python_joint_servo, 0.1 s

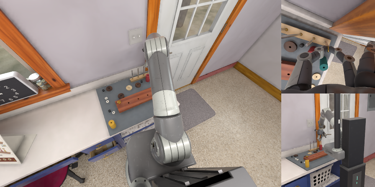R joints 4 57 -15 67 4 53 25, 800 -161 923, 22 -3 -98, 46 -88 13, 0, tips 0 -13 176, 30 120 161, 0 10 178, -30 120 161. Torso joints 804. Base. Head -15 56. Camera 9 138 1662, 55 -14 -82, -25 -97 0
arm.servo_j([0.076, 0.997, -0.262, 1.161, 0.078, 0.929, 0.429])
arm.gripper.move(0.000)
arm.move_thumb(0.000, -0.013, 0.176)
arm.move_index(0.030, 0.120, 0.161)
arm.move_middle(0.000, 0.010, 0.178)
arm.move_ring(-0.030, 0.120, 0.161)
torso.move(0.804)
base.move(0.000, 0.000, 0.000)
head.move(-0.257, 0.970)

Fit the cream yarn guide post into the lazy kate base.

arm.servo_j([0.075, 0.998, -0.263, 1.161, 0.078, 0.928, 0.430])
arm.move_thumb(0.000, -0.007, 0.174)
arm.move_index(0.030, 0.120, 0.162)
arm.move_middle(0.000, 0.000, 0.174)
arm.move_ring(-0.030, 0.116, 0.164)
head.move(-0.255, 0.970)
